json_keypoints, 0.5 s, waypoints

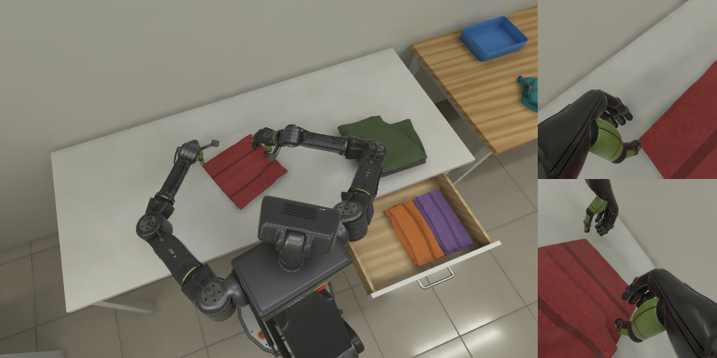R 525 -176 884, 11 9 -99, 88 45 14, 32, tips 15 24 125, 21 70 126, 4 70 125, -13 70 121, -27 73 110. L 636 55 852, -8 -7 -99, -99 13 7, 34, tips 15 -22 125, 21 -72 125, 4 -72 125, -13 -72 122, -28 -74 109. Base. Camera -111 122 2066, 38 -20 -90, -50 -87 -2
{"right": {"points": [511.0, -187.4, 1003.0, 502.0, -187.7, 880.6, 547.6, -164.5, 888.1], "thumb": [15.5, 23.5, 124.5], "index": [21.0, 70.0, 125.7], "middle": [3.7, 70.3, 125.0], "ring": [-12.6, 70.1, 121.1], "little": [-27.4, 72.8, 109.6]}, "left": {"points": [645.8, 63.0, 971.3, 609.5, 58.8, 853.8, 663.1, 51.6, 850.0], "thumb": [14.8, -22.5, 124.8], "index": [21.0, -71.6, 125.3], "middle": [3.8, -71.8, 125.3], "ring": [-12.5, -72.1, 121.6], "little": [-28.0, -74.0, 108.8]}, "base": [0.0, 0.0, 0.000]}

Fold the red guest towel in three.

{"right": {"points": [494.7, -256.4, 997.8, 503.0, -238.0, 876.8, 528.1, -197.0, 895.7], "thumb": [15.4, 23.6, 124.5], "index": [21.1, 69.9, 125.7], "middle": [3.7, 70.5, 125.1], "little": [-27.3, 72.9, 109.6]}, "left": {"points": [635.4, 55.3, 969.3, 600.0, 47.5, 851.8, 653.6, 45.9, 848.0], "thumb": [15.0, -22.5, 124.8], "index": [21.0, -71.0, 125.3], "middle": [3.8, -71.9, 125.3], "ring": [-12.5, -72.4, 121.6], "little": [-27.9, -74.2, 108.8]}, "base": [0.2, -0.2, 0.000]}
